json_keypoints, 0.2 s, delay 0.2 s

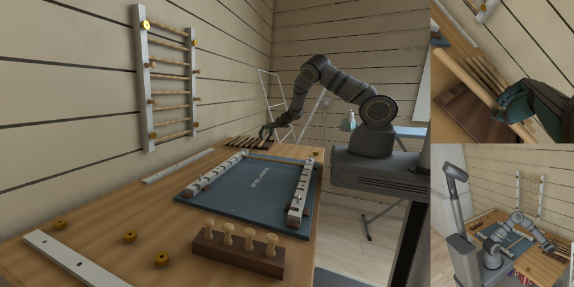R 512 -242 42, 26 1 -97, 96 7 26, 11, tips 13 27 105, 18 50 105, 4 51 105. Base. Camera 211 922 309, 45 -86 -24, -88 -47 0
{"arm": {"points": [481.4, -243.4, 158.3, 497.2, -242.9, 38.3, 527.3, -240.7, 46.3], "thumb": [12.9, 27.0, 105.0], "index": [18.3, 50.2, 105.3], "middle": [4.4, 51.2, 105.2]}, "base": [0.0, 0.0, 0.000]}

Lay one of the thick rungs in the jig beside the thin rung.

{"arm": {"points": [455.7, -171.0, 177.6, 466.1, -165.4, 57.7, 483.2, -155.8, 61.3], "thumb": [13.8, 40.6, 100.6], "index": [17.4, 40.7, 101.8], "middle": [4.0, 47.2, 103.7]}, "base": [0.0, -0.1, 0.000]}
